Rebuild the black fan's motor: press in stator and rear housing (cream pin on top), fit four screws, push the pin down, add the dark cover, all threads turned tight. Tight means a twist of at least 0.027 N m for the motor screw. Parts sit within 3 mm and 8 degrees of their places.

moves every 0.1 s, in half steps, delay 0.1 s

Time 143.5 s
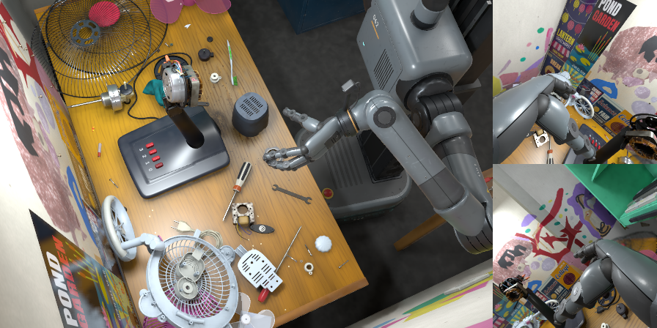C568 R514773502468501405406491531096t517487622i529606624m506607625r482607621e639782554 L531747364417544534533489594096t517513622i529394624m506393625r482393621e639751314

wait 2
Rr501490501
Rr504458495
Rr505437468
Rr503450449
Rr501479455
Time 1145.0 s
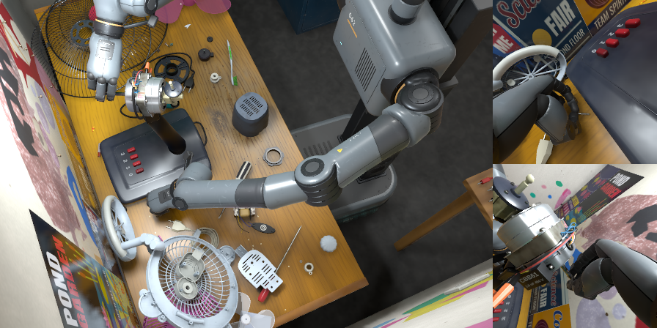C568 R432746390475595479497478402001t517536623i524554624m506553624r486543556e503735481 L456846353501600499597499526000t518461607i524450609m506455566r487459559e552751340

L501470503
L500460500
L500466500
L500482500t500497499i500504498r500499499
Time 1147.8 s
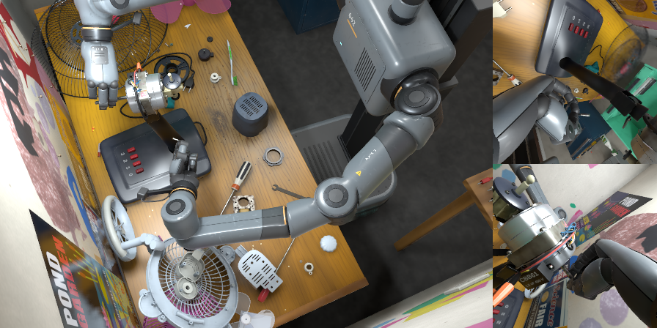C568 R433746385482594471522475406001t516536623i524554624m506553624r486543556e508727462 L475774375503470595504405470000t517461607i524450609m506455565r487458558e565759327

L505460526551476463500
L502470520540480468500
Rt505530486m500484491 L501480514530486478500
L499490506516492489500
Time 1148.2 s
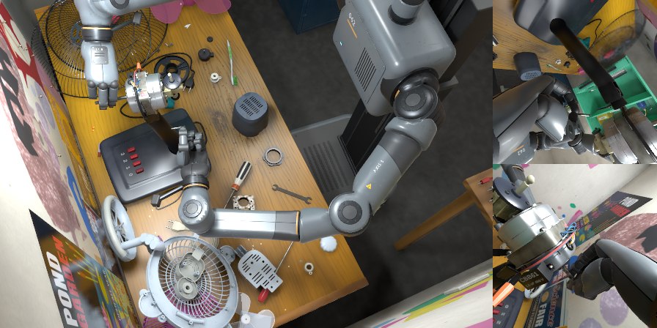C568 R433746385482594471522475406001t516536623i524554624m506553624r486543556e508727462 L474765379477444580488420441000t517461607i524450609m506455565r487458558e573765323

L501496503
hold
L502500501
hold
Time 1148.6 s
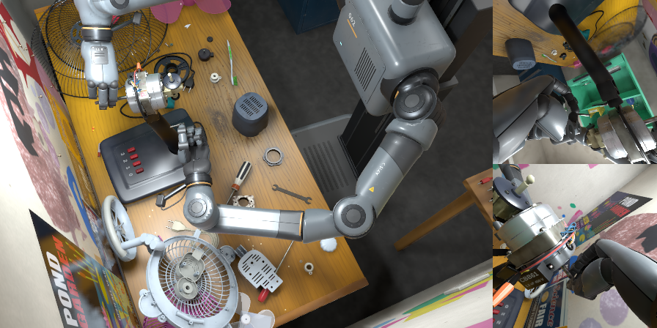C568 R433746385482594471522475406001t517536623i524554624m506553624r486543556e508727462 L474764380473441576487424437000t517461607i524450609m506455565r487458558e574766323

hold
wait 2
L502498501
hold
hold
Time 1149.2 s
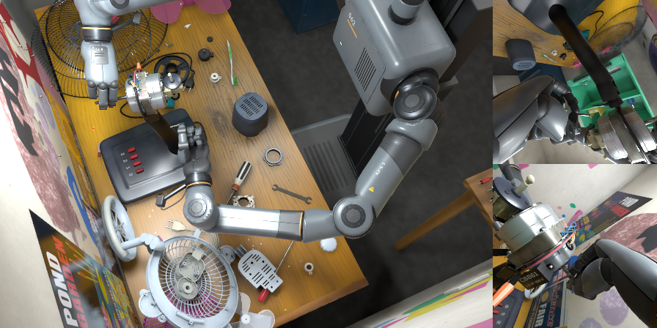C568 R433746385482594471522475406001t517536623i524554624m506553624r486543556e508727462 L474764380474441577487424437000t517461607i524450609m506455565r487458558e574766323

hold
L494490510501502498500
L486482522502504497500
L483478527
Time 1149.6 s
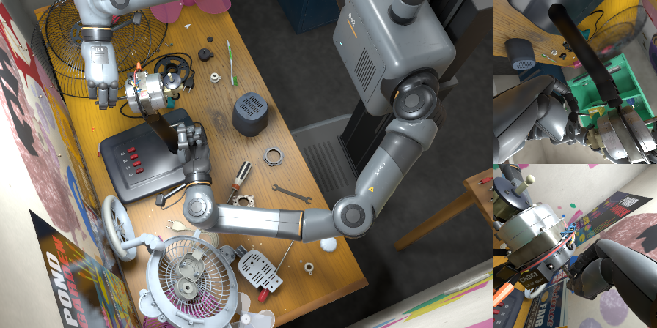C568 R433746385482594471522476406001t517536623i524554624m506553624r486543556e508727462 L473763381474441576486424437000t517461607i524450609m506455565r487458558e571766325

L484478523501502498500
L488482516e484488507
L491488511
L494490510
